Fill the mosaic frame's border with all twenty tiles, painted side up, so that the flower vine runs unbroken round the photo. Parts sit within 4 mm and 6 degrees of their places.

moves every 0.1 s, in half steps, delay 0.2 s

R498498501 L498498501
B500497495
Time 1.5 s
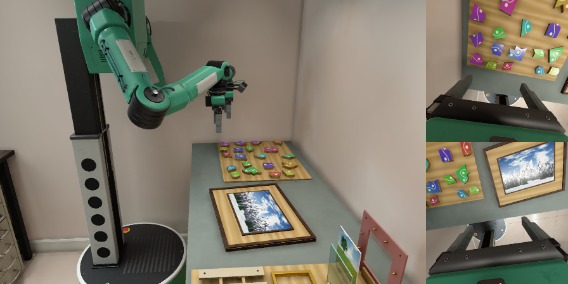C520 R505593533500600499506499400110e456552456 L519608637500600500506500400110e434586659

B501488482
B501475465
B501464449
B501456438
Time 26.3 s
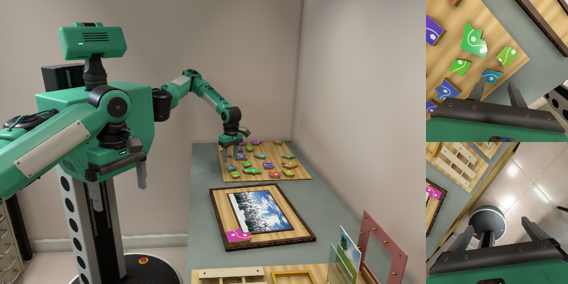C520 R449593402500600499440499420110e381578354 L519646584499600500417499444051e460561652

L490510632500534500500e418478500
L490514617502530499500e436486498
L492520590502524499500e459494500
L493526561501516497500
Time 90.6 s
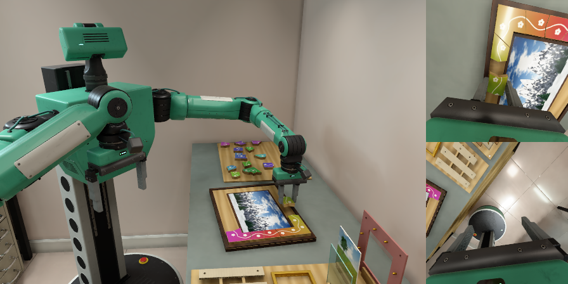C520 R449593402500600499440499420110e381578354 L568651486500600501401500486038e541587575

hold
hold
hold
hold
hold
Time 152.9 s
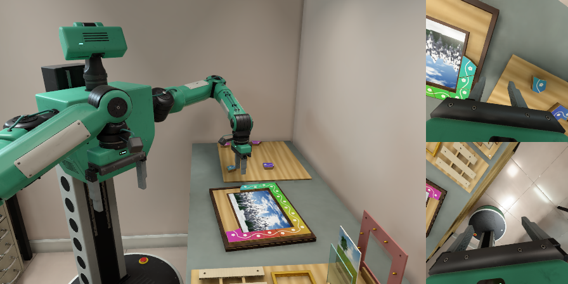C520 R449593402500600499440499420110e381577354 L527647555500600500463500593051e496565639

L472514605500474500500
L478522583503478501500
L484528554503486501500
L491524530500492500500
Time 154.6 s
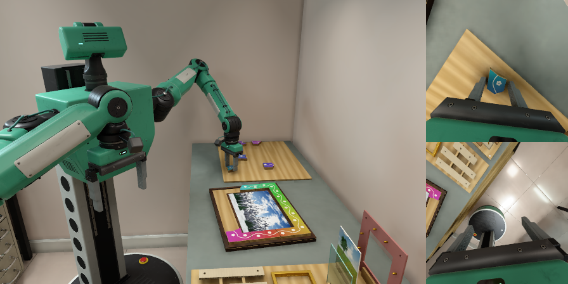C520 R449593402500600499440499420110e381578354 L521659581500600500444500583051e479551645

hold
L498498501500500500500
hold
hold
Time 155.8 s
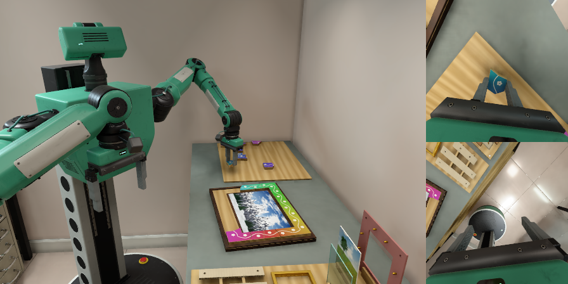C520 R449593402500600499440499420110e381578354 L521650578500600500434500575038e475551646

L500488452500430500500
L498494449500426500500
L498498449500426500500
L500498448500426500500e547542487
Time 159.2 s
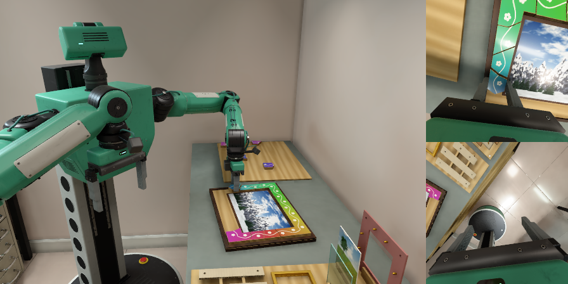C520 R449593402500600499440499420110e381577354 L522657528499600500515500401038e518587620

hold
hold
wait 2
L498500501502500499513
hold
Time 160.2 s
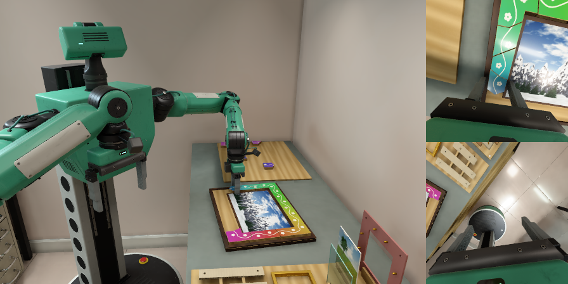C520 R449593402500600499440499420110e381577354 L522658528500600500515500401051e518588620

L500464506
L502458516499502498500
L507462538498504501513
L512468564500506500500
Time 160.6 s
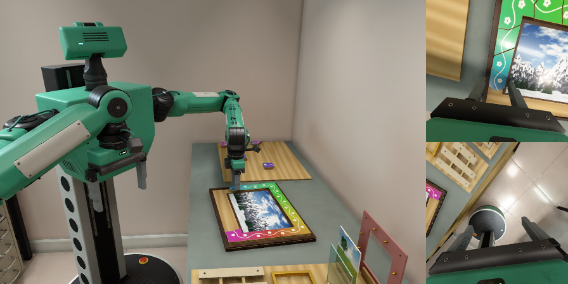C520 R449593402500600499440499420110e381577354 L523652529500600500514500401051e517585622

L516474591500506500500
L519482607500508500500
L523490616500510500500e410430564
L523496618500510500500
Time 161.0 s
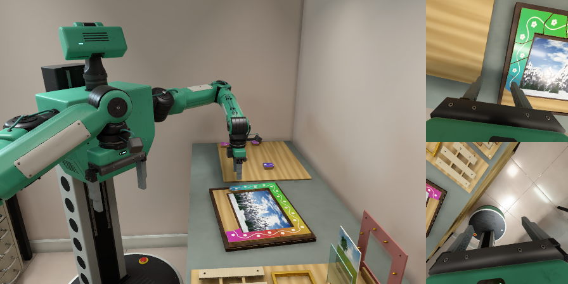C520 R449593402500600499440499420110e381577354 L526647546500600500510500400064e503571635

L523498618500510500500
L522498619500510500500
L523498616502510499500
L523498616502508499500e434462519
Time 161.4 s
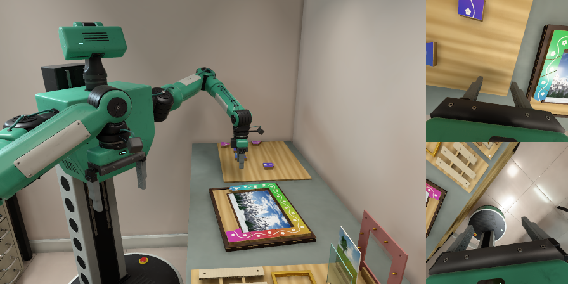C520 R449593402500600499440499420110e381577354 L532647571499600499502499400064e484558644

L523500616500510500500e443468513
L522504619500510500500e450476510
L521510613502510499500e466480506
L518516601502508499500e476492506
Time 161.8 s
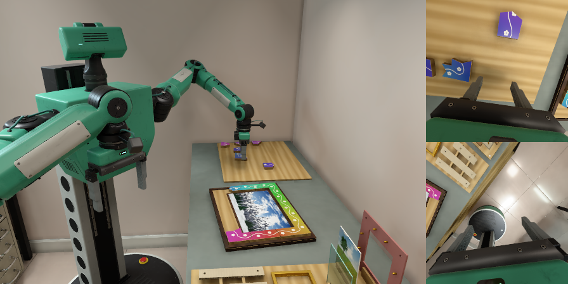C520 R449593402500600499440499420110e381578354 L537648595499600499495499400064e472551647

L513522577502506499500
L509526553500504500500
L503522529
hold
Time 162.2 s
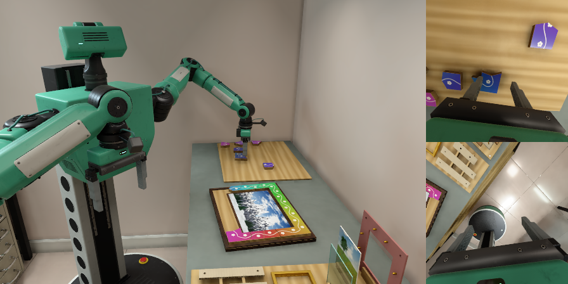C520 R449593402500600499440499420110e381577354 L540652612499600500491500400064e469550648

hold
hold
hold
hold
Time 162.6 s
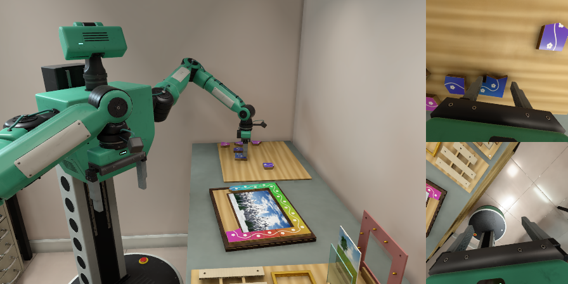C520 R449593402500600499440499420110e381577354 L541654613499600500490500400064e469550648

L497510499
L497522499
L498526501
L498522501
L497512499
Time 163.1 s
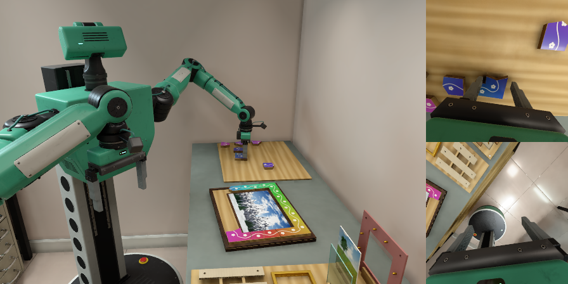C520 R449593402500600499440499420110e381577354 L541657613499600500490500400064e471551648

L497502499
L497498499501502497500
L497498499499502498476
L498496501500500500500
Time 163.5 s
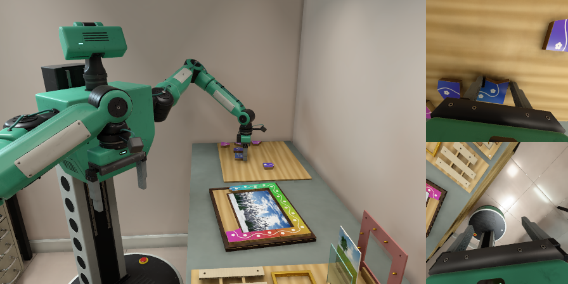C520 R449593402500600499440499420110e381577354 L541659613499600500490500400064e472551648

L498496501
hold
hold
hold
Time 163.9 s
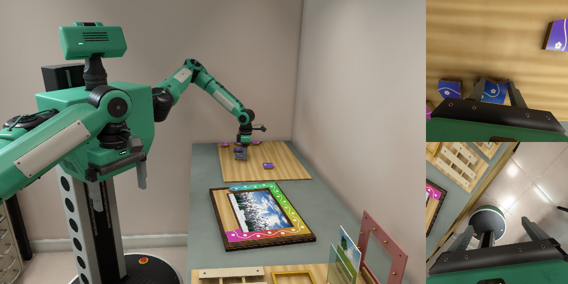C520 R449593402500600499440499420110e381577354 L540659613500600500490500401050e472551648

L498482501
L497466499
L495458487500504500500
L488460472500510500500
L480466448500522500500e494498500
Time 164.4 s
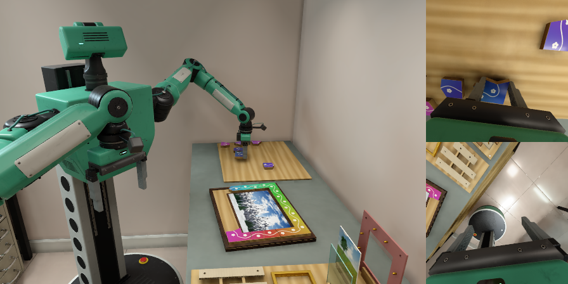C520 R449593402500600499440499420110e381577354 L540655613500600500490500401050e469550648

L473472425500530500500e499504503
L465480400500538500500e518508497
L460488389500542500500e531514496
L456494384498546501500e544524490
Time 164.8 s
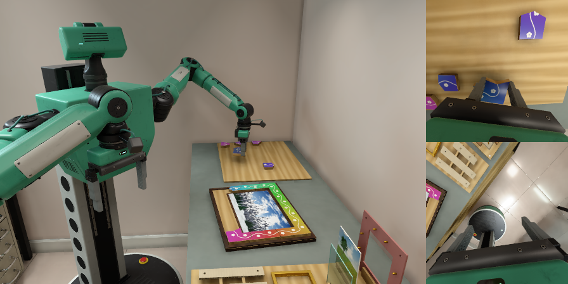C520 R449593402500600499440499420110e381577354 L536649601500600500473500404050e470550648

L458496383498546501500e554530488
L458498383500546500500e566538486
L458498383500546500500e576548479
L458498383498546501500
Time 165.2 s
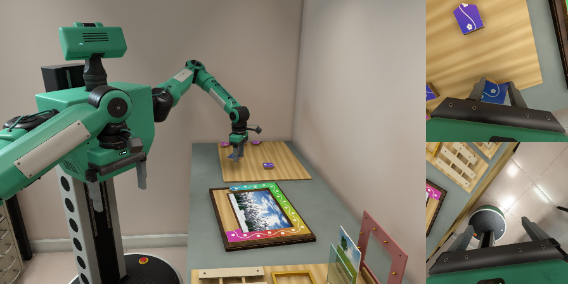C520 R449593402500600499440499420110e381578354 L528648577500600500444500417050e480556646

L458500383498544501500
L458500383498544501500
L458500383500546500500
L456502384500546500500
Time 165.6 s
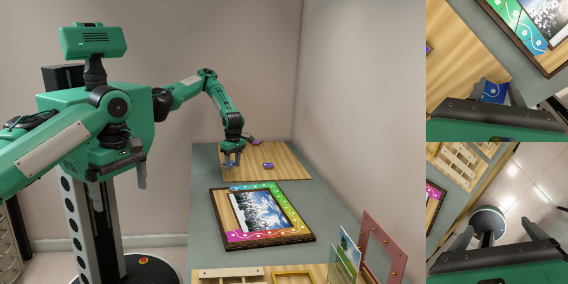C520 R449593402500600499440499420110e381578354 L519648553500600500420500440050e498568638

L457504386500544500500
L460508395500540500500e590580399
L467512410498536501500
L477516436498526501500
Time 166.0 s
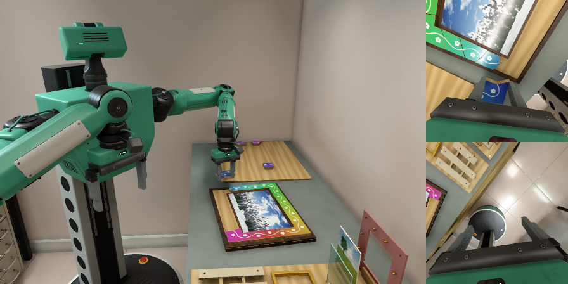C520 R449593402500600499440499420110e381578354 L510649529500600500405500468050e519587619

L484518461500516500500
L491512484
L496504495
hold
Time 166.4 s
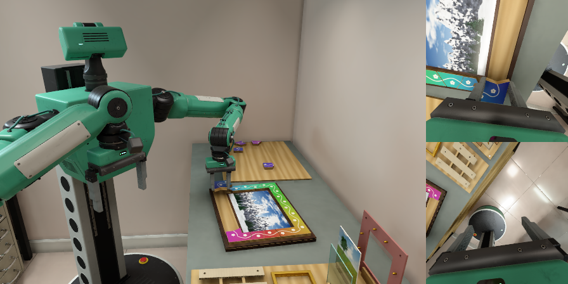C520 R449593402500600499440499420110e381578354 L506652517500600500401500485050e526594608

hold
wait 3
L499506503
L498512505
L500514504
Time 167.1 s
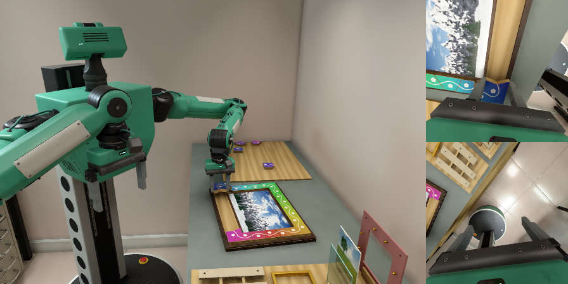C520 R449593402500600499440499420110e381578354 L506653517500600500401500485050e526594608

L501510502
L501508502
L501510502
L500512500
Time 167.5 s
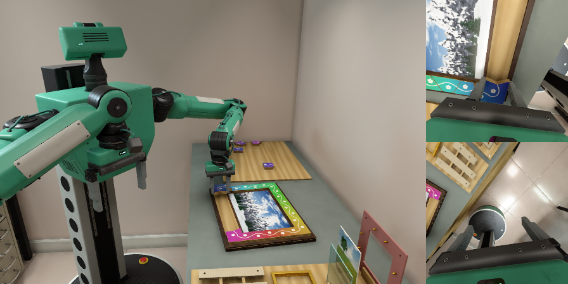C520 R449593402500600499440499420110e381578354 L506656517500600500401500484050e525595608

L498512501
L498506501
hold
hold
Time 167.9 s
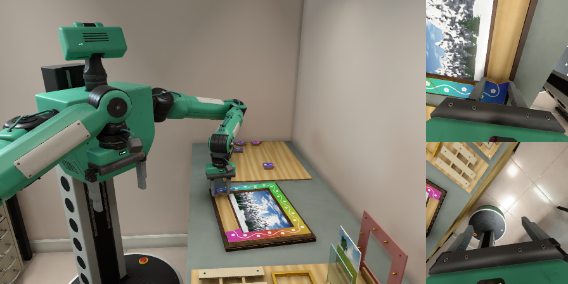C520 R449593402500600499440499420110e381578354 L507658517500600500401500485050e525595608

hold
hold
L498500501500500500513
hold
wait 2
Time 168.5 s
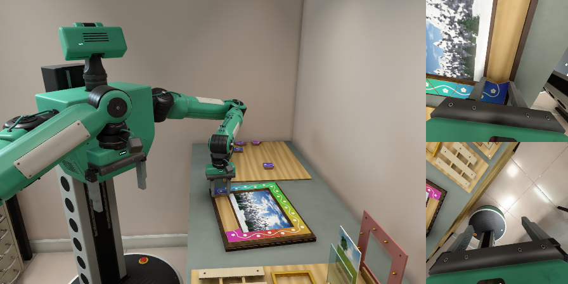C520 R449593402500600499440499420110e381578354 L507658517500600500401500485063e525595609

L498490501
L498476501
L501464508
L504460520500502500500
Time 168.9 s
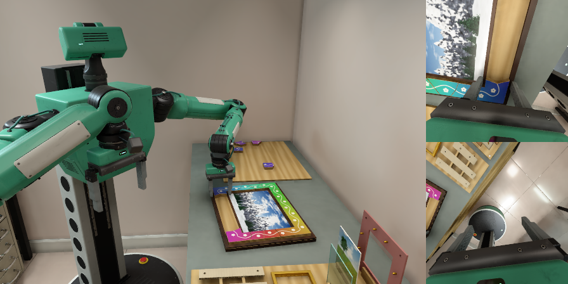C520 R449593402500600499440499420110e381578354 L507656518500600500401500485063e525595609

L507460543
L513466573500504500500
L520474600500504500500
L523484618500506500500
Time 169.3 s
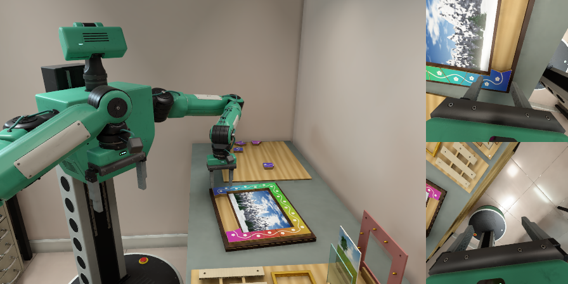C520 R449593402500600499440499420110e381578354 L509649526500600500401500486063e519587618

L525490628500506500500
L526496630500506500500
L526498630500506500500e376410567
L526498630502506499500
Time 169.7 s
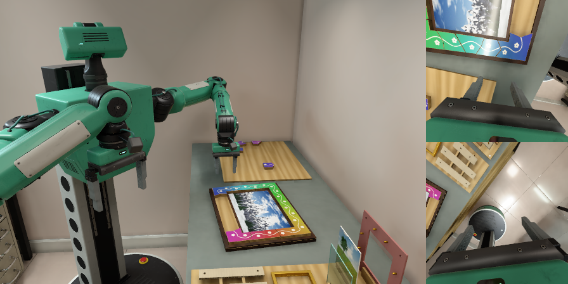C520 R449593402500600499440499420110e381578354 L514647551500600500400499491063e496566639

L526496630502506499500
L527498632500506500500
L526498630500506500500e415450514
L526498630502506499500e425464512
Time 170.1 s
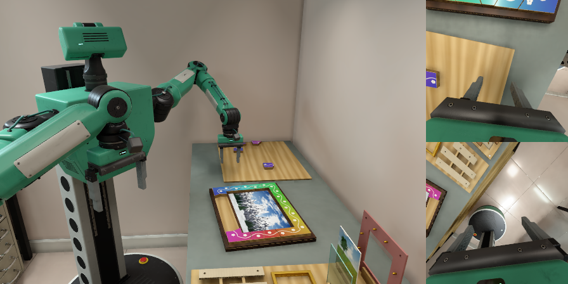C520 R449593402500600499440499420110e381578354 L520647578499600500400499495063e473550647

L526498630502506499500e440474506
L526498630500506500500e451480503
L526502630500508500500e462488503
L526504630501508497500e473496503
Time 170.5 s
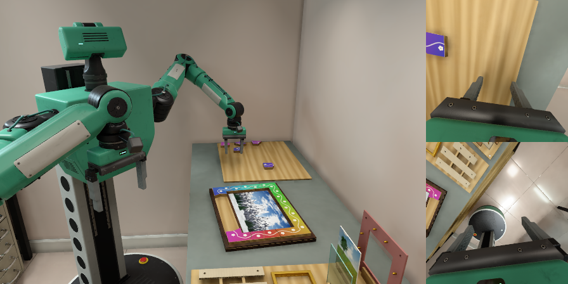C520 R449593402500600499440499420110e381578354 L526647605499600500400499499063e459544648

L523510623502506499500e484506504
L521514608502506499500e498516505
L518522586
L511526558
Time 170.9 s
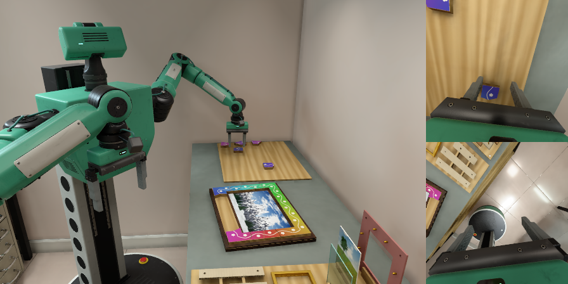C520 R449593402500600499440499420110e381578354 L532649630500600500400500504063e455545649

L504522531
L500510511
hold
L497496499500502500500
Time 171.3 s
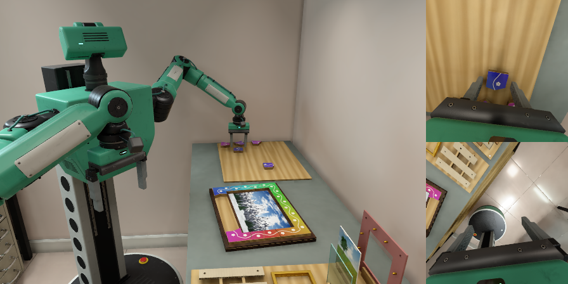C520 R449593402500600499440499420110e381578354 L534654639500600500400500504063e457547650

hold
hold
hold
L496510500
L496520500
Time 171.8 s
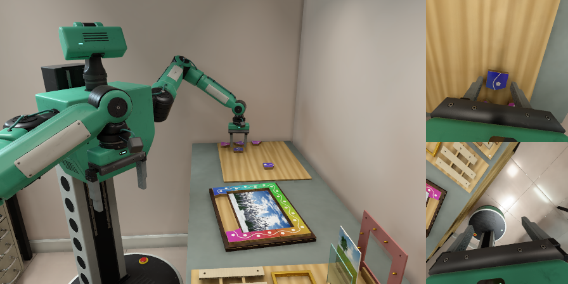C520 R449593402500600499440499420110e381578354 L534654639500600500400500505063e457547650

L496524502
L498522501500502500500
hold
L497502499
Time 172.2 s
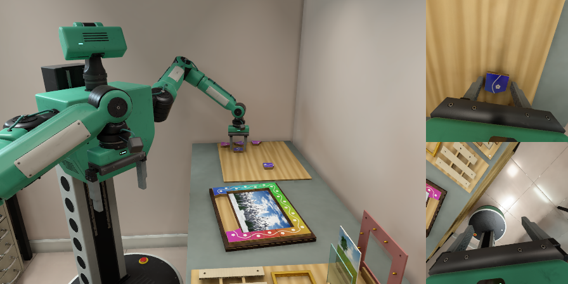C520 R449593402500600499440499420110e381578354 L534659639500600500400500506063e459549650

hold
L496498500500500500477
hold
L498498501
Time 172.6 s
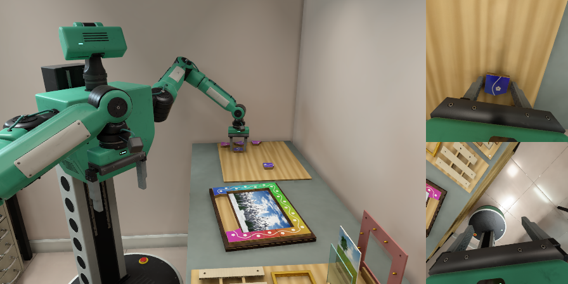C520 R449593402500600499440499420110e381578354 L534659639500600500400500506057e459549650

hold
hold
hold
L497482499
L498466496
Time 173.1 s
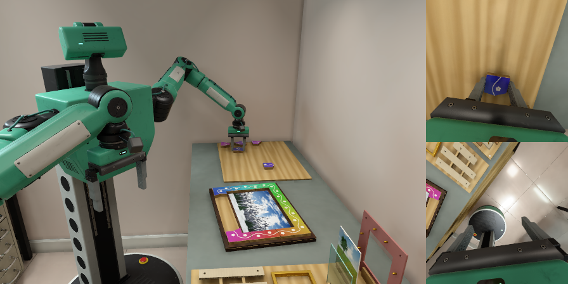C520 R449593402500600499440499420110e381578354 L534659639499600500400499506050e459549650

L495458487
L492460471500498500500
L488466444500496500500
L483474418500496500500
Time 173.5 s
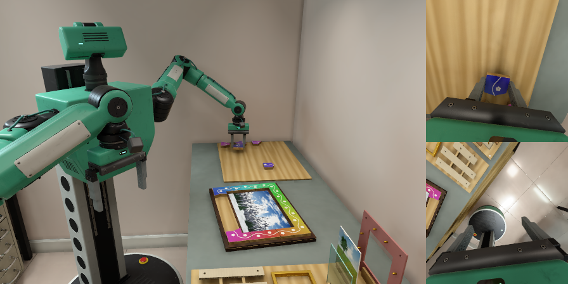C520 R449593402500600499440499420110e381578354 L533652636499600500400499506051e456546649

L479482394500496500500e507492497
L476488380499494498500e516502498
L475494374499494498500
L474498374500494500500
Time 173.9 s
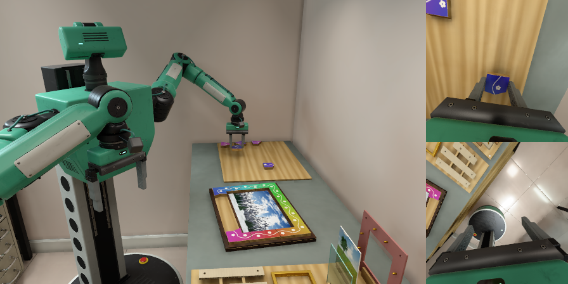C520 R449593402500600499440499420110e381578354 L529648616500600500400500502050e457544649

L474498374
L475498374498496501500e560532494
L474498374498494501500e567544494
L474498376498494501500e578552489
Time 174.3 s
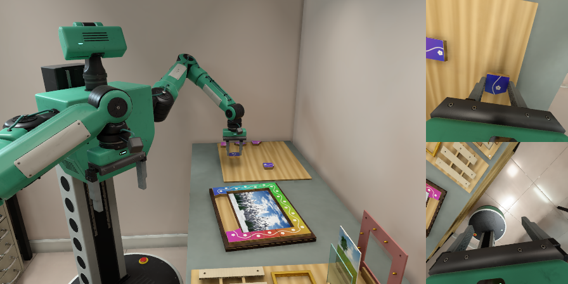C520 R449593402500600499440499420110e381578354 L524648590500600501400500499050e467547647

L474498376500494500500e592558481
L475500374500494500500e605568471
L475500374500494500500e611578460
L475500374498494501500
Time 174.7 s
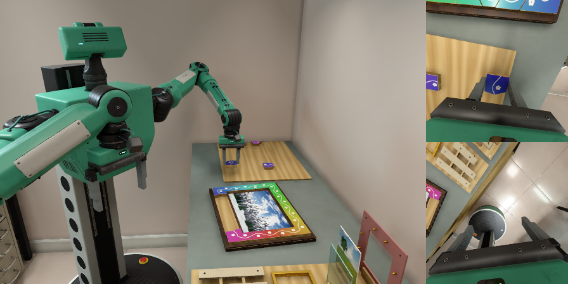C520 R449593402500600499440499420110e381578354 L519648564500600501400500494050e486559644

L474500374498494501500
L474500374499494498500
L474502374499494498500
L474504376500494500500e602590381
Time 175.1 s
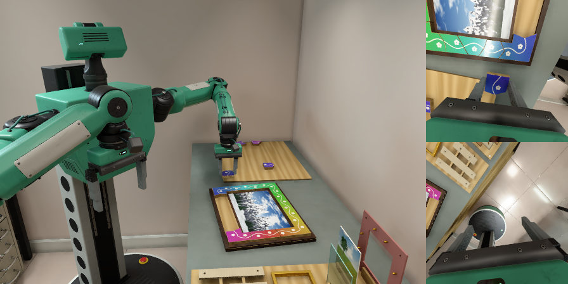C520 R449593402500600499440499420110e381578354 L514648538500600500400500490050e509578630

L476508386
L479512403500496500500
L482516432
L489518459
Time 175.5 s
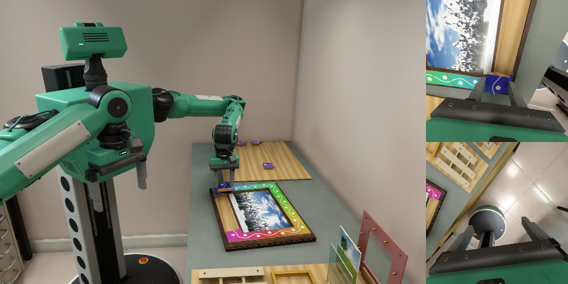C520 R449593402500600499440499420110e381578354 L509650514500600501401500487050e527594606

L495512483
hold
hold
L498498501
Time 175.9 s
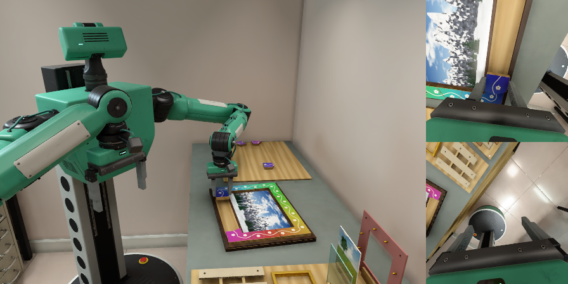C520 R449593402500600499440499420110e381578354 L508653509500600500401500486050e530598599

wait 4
L500500500500498500500
L499504498
L500510500500498500500
L499516503
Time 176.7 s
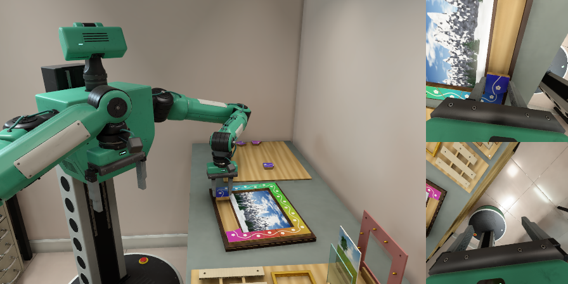C520 R449593402500600499440499420110e381578354 L508653509500600500401500485050e530599599

L498516505
L497514503
hold
L498502501
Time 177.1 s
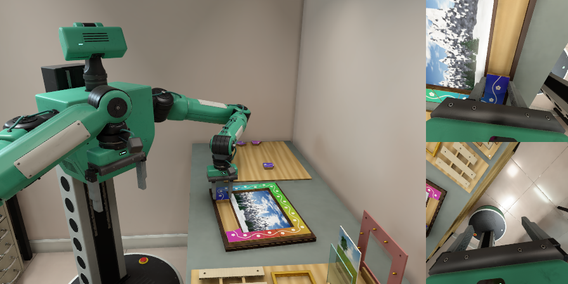C520 R449593402500600499440499420110e381578354 L508657509500600500401500485050e529600600

hold
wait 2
L498500501499500498513
hold
hold
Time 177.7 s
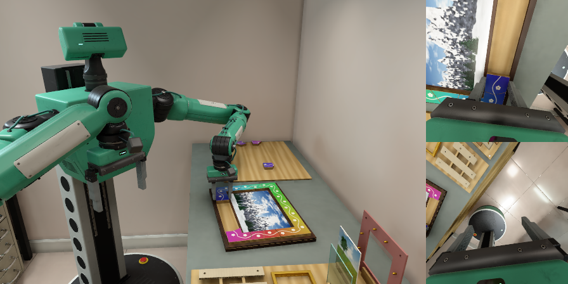C520 R449593402500600499440499420110e381578354 L508657509499600500401499485053e529600600

hold
L498490501
L498478501
L503466507500496500500
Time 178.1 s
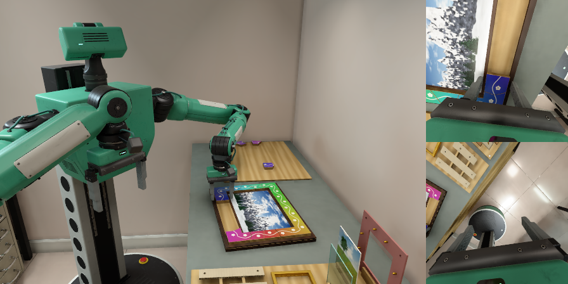C520 R449593402500600499440499420110e381578354 L508657509500600500401500485063e529600600

L511462517500492500500
L526466537500482500500
L542472558500470500500
L558480582500458500500
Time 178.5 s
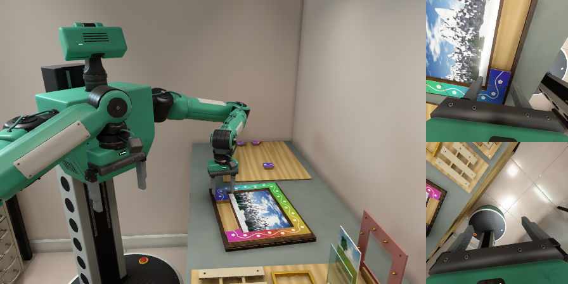C520 R449593402500600499440499420110e381578354 L511650513500600500402500479063e527595604

L569486597500448500500
L574492605500444500500
L577496607500444500500
L577498607502444499500
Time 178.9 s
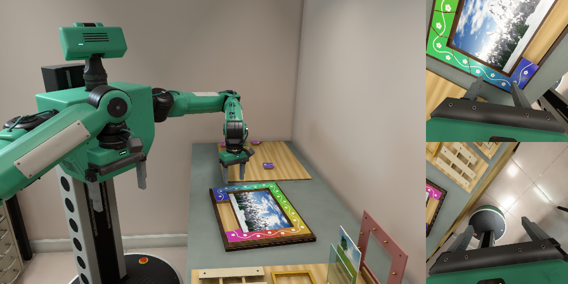C520 R449593402500600499440499420110e381578354 L524647531500600500415500447063e515582624

L577498607502444499500
L575498607500446500500
L575498607500446500500
L575500607501444497500
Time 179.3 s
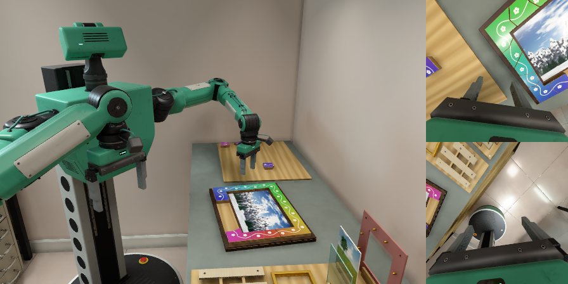C520 R449593402500600499440499420110e381578354 L541647553499600500443499418063e502571635

L577506607501444497500e474484515
L572512600502448499500e481494512
L564516590500454500500e492502506
L549520571502462499500e502504499
